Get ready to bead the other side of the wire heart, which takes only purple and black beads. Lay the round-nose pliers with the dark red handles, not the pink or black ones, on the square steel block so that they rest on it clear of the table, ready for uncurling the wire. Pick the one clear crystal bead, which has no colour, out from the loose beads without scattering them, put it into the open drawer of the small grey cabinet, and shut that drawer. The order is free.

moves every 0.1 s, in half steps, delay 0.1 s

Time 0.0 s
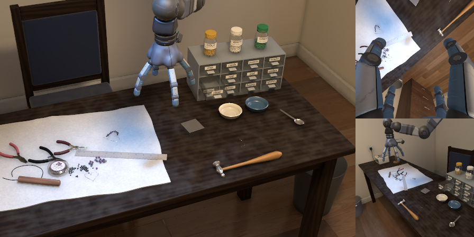C537 R496717582500600500537500407150t500414647i586500647m500586647r414500647e515675643

hold
Ri503500499r497500499
Ri511500495r489500495
Ri517500491r483500491
Ri521500487r479500487
Ri517500489r483500489
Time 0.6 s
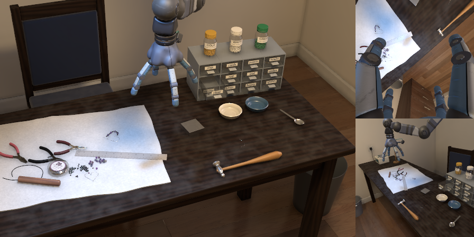C537 R496717582500600500537500407150t500414647i601500639m500586647r399500639e515675643

Ri511500492r489500492
Ri508500494r492500494
hold
hold
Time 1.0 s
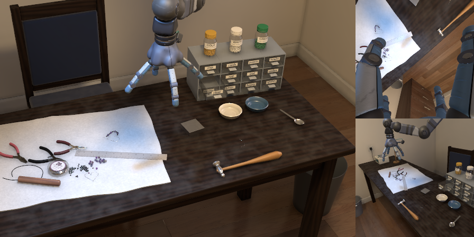C537 R496717582500600500537500407150t500414647i614500629m500586647r386500629e515675643

R492506509500504500500t500504500m500496500
R482516525500512500500t500507500m500493500
R468528545500522500500t500510500m500490500
R456538560500530500500t500510500m500490500
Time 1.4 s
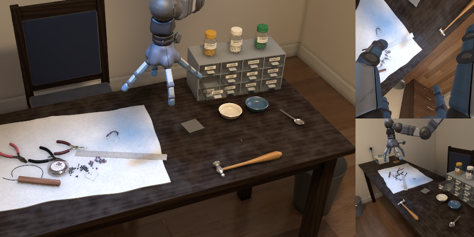C537 R491721589500600500526500403137t500423647i615500629m500577647r385500629e513678648

R450544569500534500500t500509500m500490500
R448546571500536500500t500507500m500490500
R448546573500536500500t500505500m500489500
R448546573500536500500t500505500m500489500
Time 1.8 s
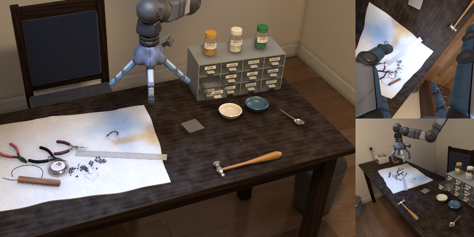C537 R481730602500600500503499400118t500432647i615500629m500566647r385500629e511685660

R448546573502536500500t500506500m500489500
R448546571502536502500t500507500m500489500
R448546571500536502500t500508500m500489500
R448544573500534500500t500508500m500489500
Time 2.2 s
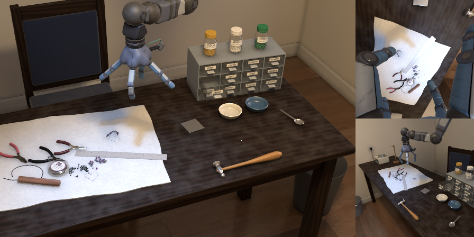C537 R470740618500600500476500403097t500440647i615500629m500553647r385500629e510689670

R453540563500532500500t500508499m500488496
R461534552500526502500t500508499m500488492
R476522535502516502500t500507500m500488489
R490508515502506500500t500508500m500490489
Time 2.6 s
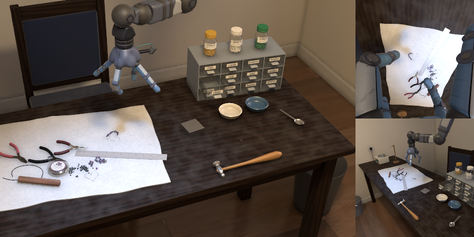C537 R462747629500600500458500409072t500449646i615500629m500537640r385500629e509691676

R498500500500502500500t500510497m500490493
Rt500511492m500490496
Rt500511489m500490499
Rt500510490m500489500
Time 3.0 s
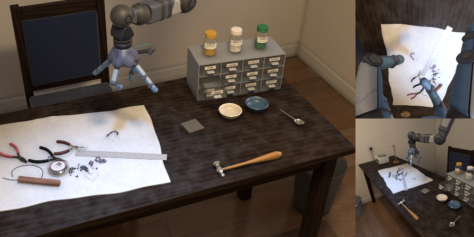C537 R462747629500600500457500410047t500463639i615500629m500526633r385500629e509691676

R500510500t500510493m500495500e500510500
R500526500t500508497m500495500e500526500
R502540500t500507499e500540500
R500550500t500505500e500544500
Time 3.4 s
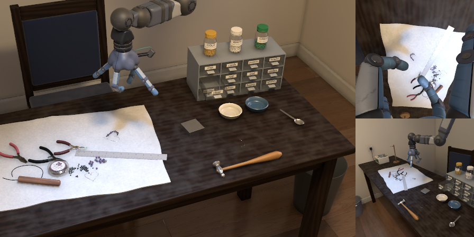C537 R462752629500600500457500410029t500474633i615500629m500519633r385500629e509696676

R500554500t500505500e500544500
R500546500t500506500e500542500
R500540500t500505500e500542500
R500536500t500501499i499500501m500497498r501500501e500542500
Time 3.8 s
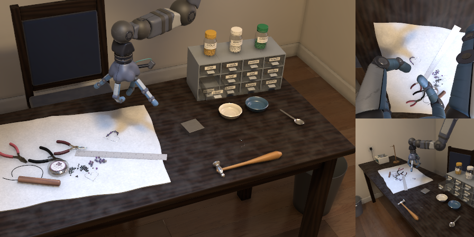C537 R462763629500600500457500410021t500480633i615500629m500518633r385500629e509705676

R500524500t500502500m500500499e500538500
Rt500501500m500501500
hold
Ri500500499m500501501r500500499
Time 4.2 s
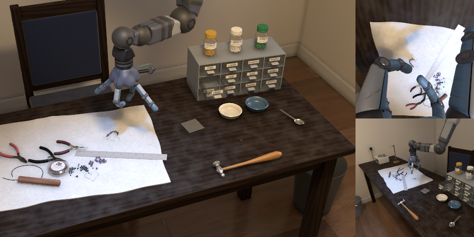C537 R462766629500600500457500410020t500482633i614500630m500518632r386500630e509710676

hold
Ri501500499r499500499
Ri504500496r496500496 B502500500
Ri504500496r496500496 B511500500
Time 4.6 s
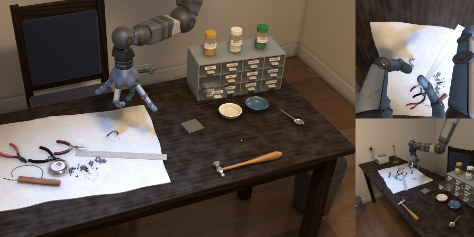C537 R462766629500600500457500410020t500482633i612500632m500518633r388500632e509710676

B525500500
Ri502500498r498500498 B539500500
B550500500
B557500499
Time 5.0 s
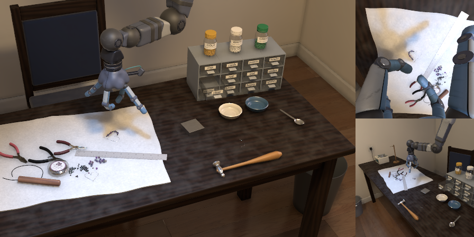C537 R445766623500600500457500410020t500482633i611500632m500518633r389500632e495710671

B561500499
B560500500
B556499500
B548499500
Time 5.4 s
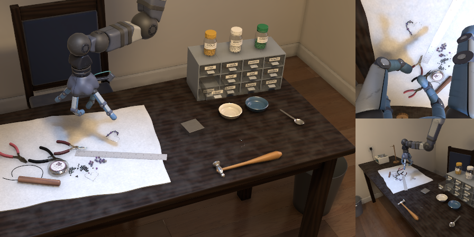C537 R424766615500600500457500410020t500482633i611500632m500518633r389500632e471710662

B536500499
B522500500
B509500500
hold
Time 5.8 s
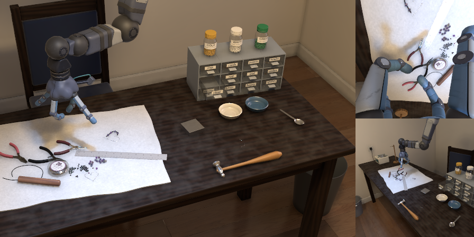C537 R413766611500600500457500410020t500482633i611500632m500518633r389500632e461710658

hold
hold
hold
R500504500
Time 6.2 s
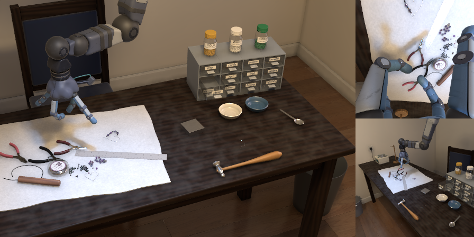C537 R414766611500600500457500410020t500482633i611500632m500518633r389500632e461710658

R500522500
R502546500
R502568498
R502580498
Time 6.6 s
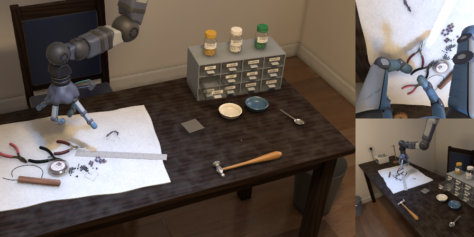C537 R414775611500600500457500410020t500482633i611500632m500518633r389500632e461710658

R500566498
R500544500
R500522500
R502510500
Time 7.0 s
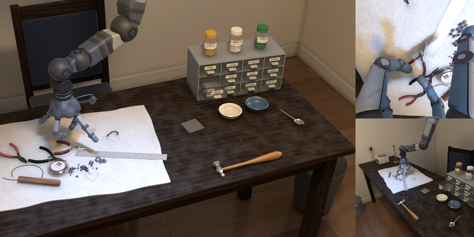C537 R414785611500600500457500410020t500482633i611500632m500518633r389500632e460709657

R500504500
hold
hold
hold
R500516502
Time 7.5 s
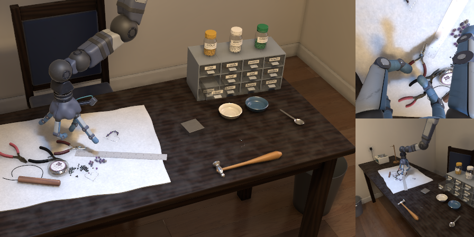C537 R414786610500600500457500410020t500482633i611500632m500518633r389500632e460709657

R498534502
R495544503
R495544503
R497536504
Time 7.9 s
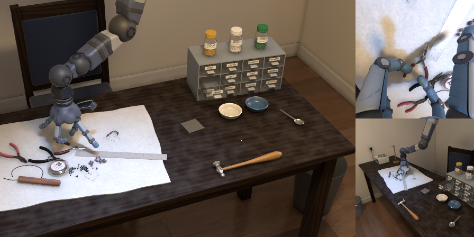C537 R413793611500600500457500410020t500482633i611500632m500518633r389500632e458708655

R498526502
R498520500
R500516500
R500510500
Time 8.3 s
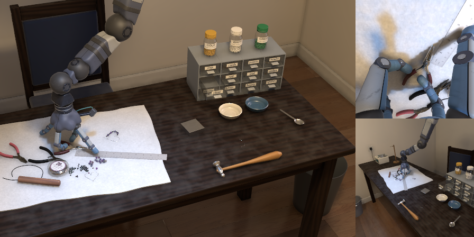C537 R413799611500600500457500410020t500482633i611500632m500518633r389500632e456707653

hold
hold
hold
Rt500503500m500497500
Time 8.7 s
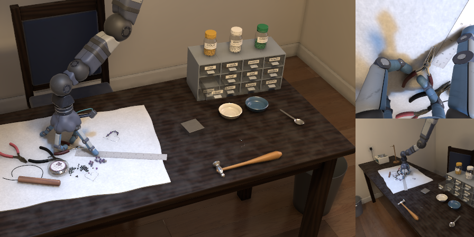C537 R413800611500600500457500410019t500482633i611500632m500517632r389500632e456706653

Rt500505500m500495500
Rt500505500
Rt500505500m500495500
Rt500505500m500495500
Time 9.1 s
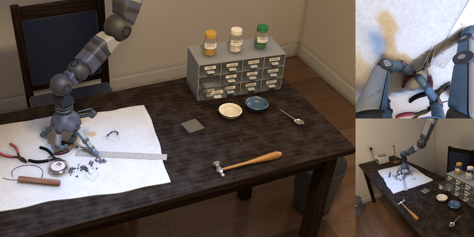C537 R413800611500600500457500410008t500488633i611500632m500512633r389500632e456706653

Rt500505500m500495500
Rt500499500m500495500
Rt500503498m500496497
Rt500506496i500500499m500492494r500500499
Rt500509494i496500503m500489491r504500503
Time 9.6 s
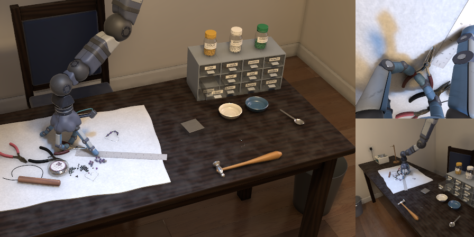C537 R413800611500600500457500410004t500489633i611500632m500509633r389500632e456706653

R500498500i494500505r506500504
R500496500i494500505r506500504
R502492500i494500504r505500503
R502488500r503500502
